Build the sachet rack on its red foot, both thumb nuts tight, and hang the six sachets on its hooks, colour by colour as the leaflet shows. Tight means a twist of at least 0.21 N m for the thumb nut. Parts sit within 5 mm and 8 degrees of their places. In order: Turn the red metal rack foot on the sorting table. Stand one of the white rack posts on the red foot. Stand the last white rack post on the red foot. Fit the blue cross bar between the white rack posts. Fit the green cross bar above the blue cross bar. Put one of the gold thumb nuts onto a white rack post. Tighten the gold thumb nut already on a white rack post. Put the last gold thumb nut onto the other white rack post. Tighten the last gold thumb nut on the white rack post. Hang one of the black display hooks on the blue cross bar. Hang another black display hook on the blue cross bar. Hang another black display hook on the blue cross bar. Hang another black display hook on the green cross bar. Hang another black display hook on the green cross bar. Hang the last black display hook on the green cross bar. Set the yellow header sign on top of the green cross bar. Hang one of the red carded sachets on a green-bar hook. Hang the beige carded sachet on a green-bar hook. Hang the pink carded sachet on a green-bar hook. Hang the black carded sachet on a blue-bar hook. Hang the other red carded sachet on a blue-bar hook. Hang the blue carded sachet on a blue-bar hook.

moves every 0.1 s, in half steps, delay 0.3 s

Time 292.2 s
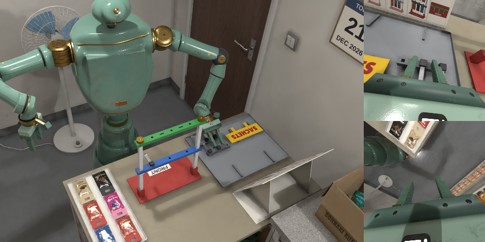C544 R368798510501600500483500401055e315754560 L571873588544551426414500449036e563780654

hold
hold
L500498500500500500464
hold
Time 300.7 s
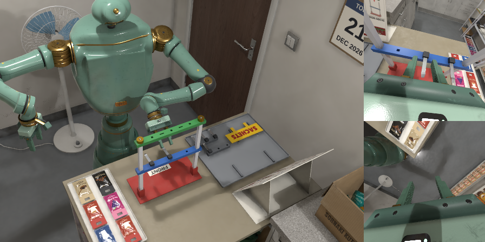C544 R368799510501600500483500401055e315754560 L502824540541553426413499451036e545786607

L596548560e552470593
L591552562
L587556564
L584558566
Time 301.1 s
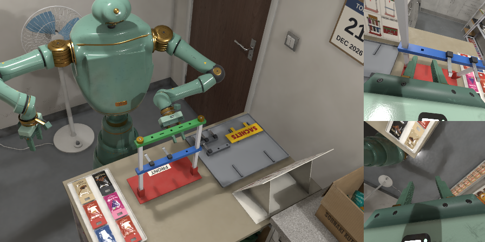C544 R368798510501600500483500401055e315754560 L519829552542553426413500450036e556781622

L582562567500498500500
L576568568
L569572568
L563572569499500498500e501498539
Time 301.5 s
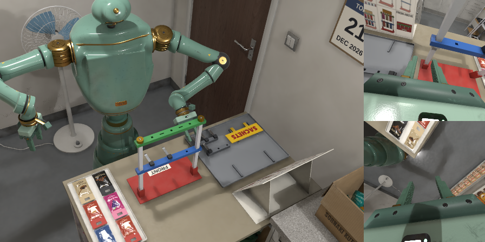C544 R368799510501600500483500401055e315754560 L537841566542553426413500450036e563777641

L555572562e500504522
L546568544
L535558521
L520544499
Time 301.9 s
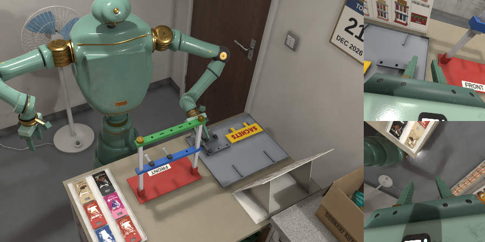C544 R368798510501600500483500401055e315754560 L551856580543552426414500450036e564775653

L509528491
hold
hold
hold
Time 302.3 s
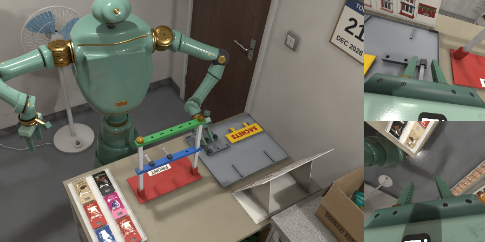C544 R368798510501600500483500401055e315754560 L557868584543552426413500450036e563779653

hold
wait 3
L502506495498498501500
L504514489
L505518487
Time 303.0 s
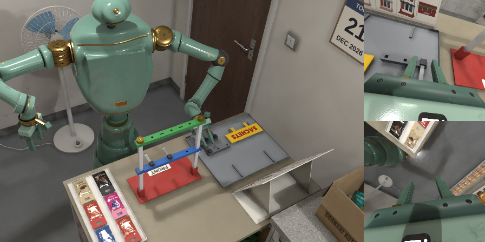C544 R368798510501600500483500401055e315754560 L557868583543552426414500450036e563780651

L505518488500498500500
L504518489
L505518491
L505516491
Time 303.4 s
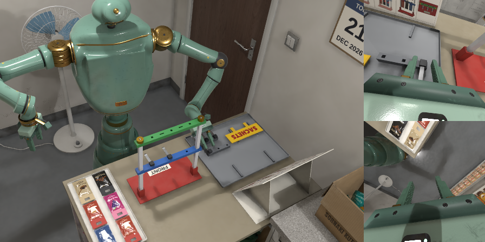C544 R368799510501600500483500401055e315754560 L558871581544552426414500449036e562782649

L504514494
hold
L500502500
hold
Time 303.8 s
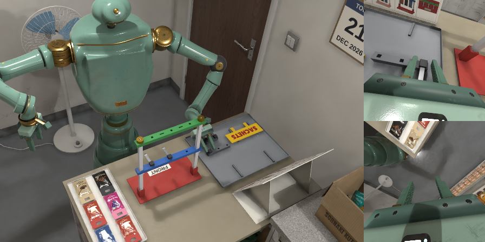C544 R368798510501600500483500401055e315754560 L559875579544551427414500448036e561785647

L500500500500500500464
hold
hold
hold
L501492502
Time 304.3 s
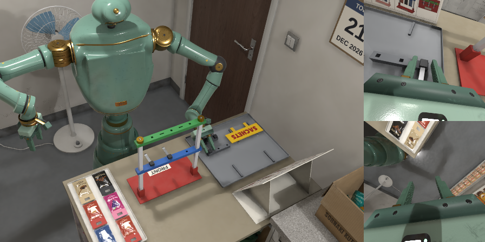C544 R368798510501600500483500401055e315754560 L559876579544552427414500448022e561786646

L501480502
L500468500
L500458500
L500454500e512468514
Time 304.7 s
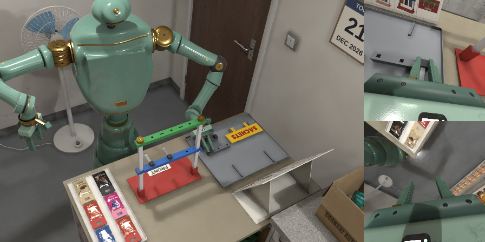C544 R368799510501600500483500401055e315754560 L560875579544552427414500448019e561785646

L501456502
L502466499
L500484500
hold
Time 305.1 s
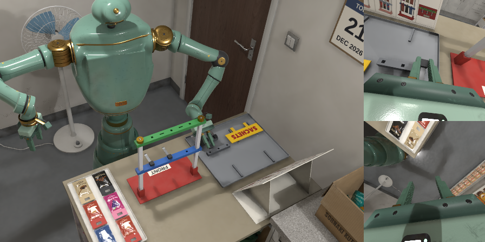C544 R368798510501600500483500401055e315754560 L559866579544552427414500448019e563780650

hold
L487490497
L471476494
L448456490
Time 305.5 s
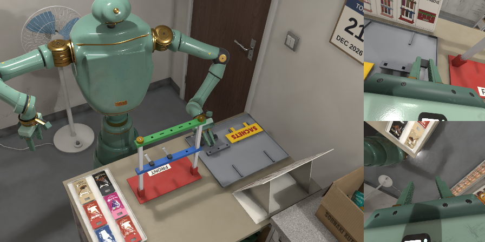C544 R368799510501600500483500401055e315754560 L559863579544552427414500448019e564777651

L431440483503502501500
L421428470
L418420460e500498464
L422416449501502502500e495500449
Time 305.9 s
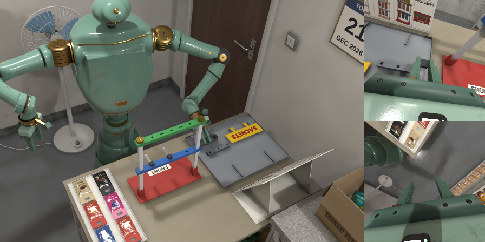C544 R368798510501600500483500401055e315754560 L552857577544552427414500448019e564777651

L429416441503502501500e494498438
L435416432503502501500
L444418427
L454420420501502502500
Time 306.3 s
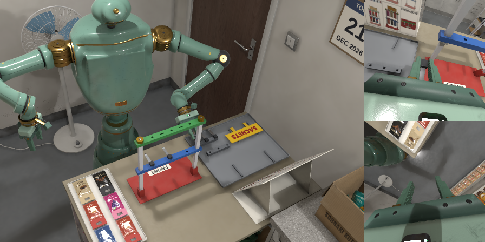C544 R368798510501600500483500401055e315754560 L535840568543554427414500449019e564776645

L467432420
L486462427
L500492437
L511514454501502502500
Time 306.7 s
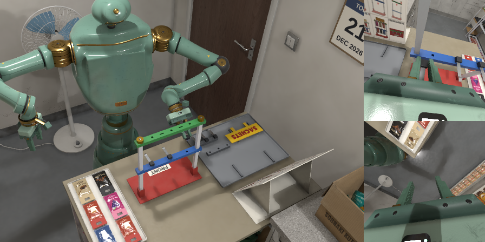C544 R368798510501600500483500401055e315754560 L525824552541555427413500451019e561775630

L514520469
L511516486500500500500
hold
hold
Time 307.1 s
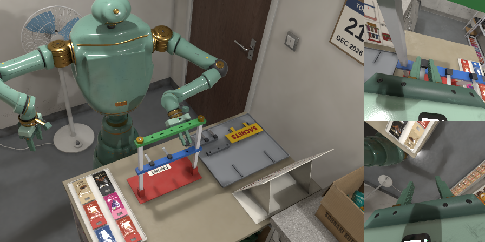C544 R368799510501600500483500401055e315754560 L525823540540556428413500451019e558773621

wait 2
L500500500
L498502501499500498500
L496506502
L497508504496500497500
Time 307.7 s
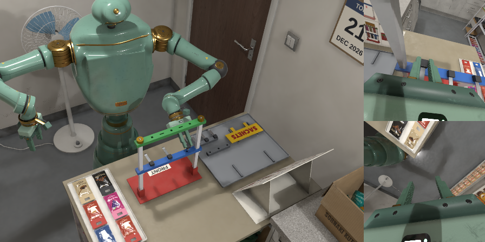C544 R368798510501600500483500401055e315754560 L526824539541556428413500451019e558774621

L499510503e496502497
L499512503
L498510501
L498512501
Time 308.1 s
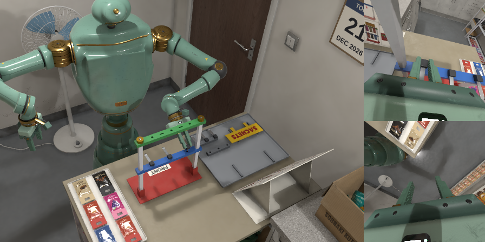C544 R368799510501600500483500401055e315754560 L526826539542554427413500451019e558775620

L500510500
L501510502
L499510503
L499510503
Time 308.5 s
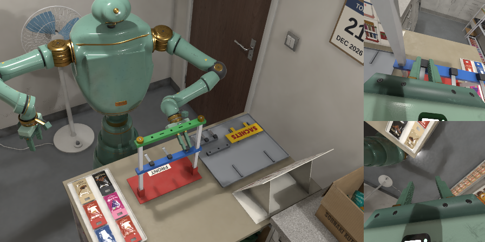C544 R368799510501600500483500401055e315753560 L525828539542554427413500451019e557775620

L499510503
L497510504
L499510503
hold
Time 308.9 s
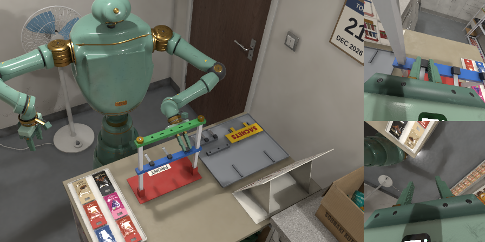C544 R368799510501600500483500401055e315753560 L525830539542554427413500451019e557776620

L500498500500500500500
L499498503
hold
L499500503
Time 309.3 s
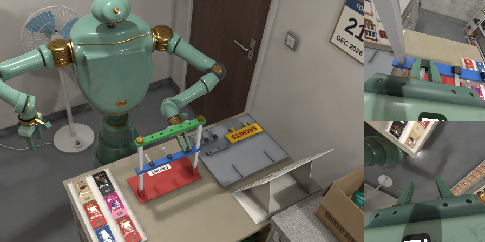C544 R368798510501600500483500401055e315753560 L525831539542553426413500451019e556777620

hold
hold
L499500503501500502515
L499500503501500502513
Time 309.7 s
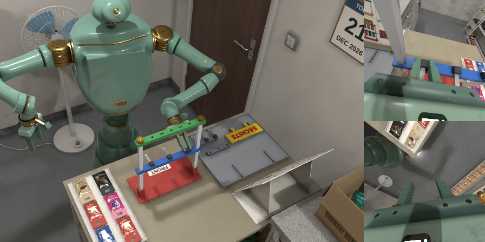C544 R368799510501600500483500401055e315753560 L525831539542553426413500451019e556777620

hold
hold
L500498500
L495492509
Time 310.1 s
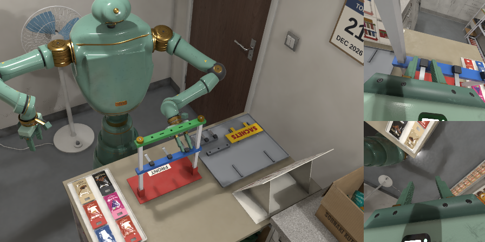C544 R368798510501600500483500401055e315753560 L525831539542553426413500451032e557777620

L489486519
L485480528
L485478532
L483474542503500501500
L480470554505500502504
